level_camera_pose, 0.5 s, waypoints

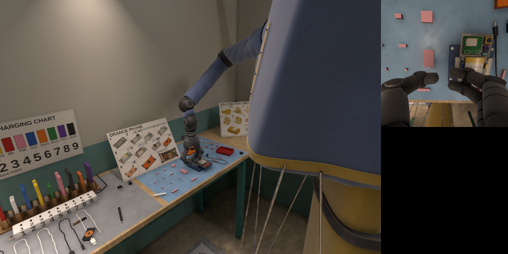R -20 617 1106, -1 100 1, 75 0 66, 19, tips 0 -23 158, 15 19 159, -15 18 160. Base. Camera 676, -2 33 94, 100 5 0
R495654527499600501575500566019t500500500i500500500m500500500 B500500500

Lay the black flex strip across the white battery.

R471654501500600500580500560010t500506499i500495500m500496499
